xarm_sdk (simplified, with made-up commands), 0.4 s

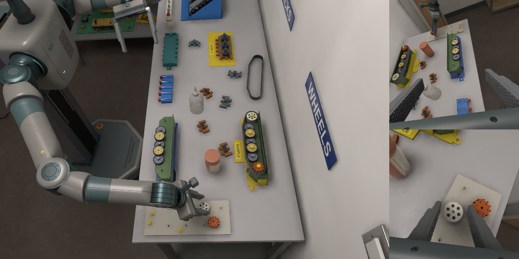R 779 -560 55, 43 19 -88, 40 -91 0, 54. L 486 -5 331, 26 -71 -66, -96 -16 -22, 128. Base. Camera 844 -901 1122, -10 53 -84, 99 10 -6
right.set_servo_cartesian([779.3, -559.8, 54.6, 180.0, -28.3, 23.8])
right.set_gripper_position(359)
left.set_servo_cartesian([485.7, -5.3, 331.0, -161.6, -46.2, -94.3])
left.set_gripper_position(850)
base.move(0.0, 0.0, 0.0)

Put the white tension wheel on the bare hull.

right.set_servo_cartesian([780.0, -559.5, 36.9, 180.2, -27.6, 23.3])
left.set_servo_cartesian([485.5, -5.5, 331.0, -161.5, -46.2, -94.4])
